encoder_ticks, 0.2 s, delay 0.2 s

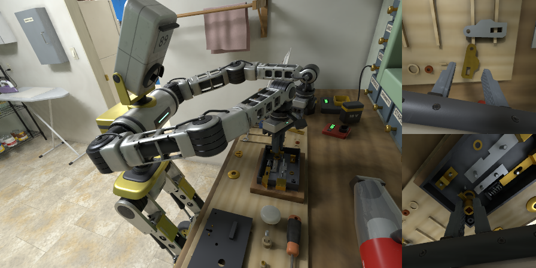R joints 101 -4 -94 56 -78 93 -86, 504 53 87, 0 0 -100, -57 -82 0, 15. L joints 102 27 -108 45 -74 95 -4, 580 284 66, -10 3 -99, 35 94 0, 44. Torso joints 380. Base. Camera 491 -573 539, -33 79 -52, 94 31 -14
3197,2006,984,2680,1156,3106,1072,15,3207,2355,821,2563,1207,3127,2005,44,380,0,0,2048

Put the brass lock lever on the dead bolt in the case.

3197,2005,984,2679,1156,3106,1070,0,3199,2358,817,2555,1205,3120,2046,44,380,0,0,2048
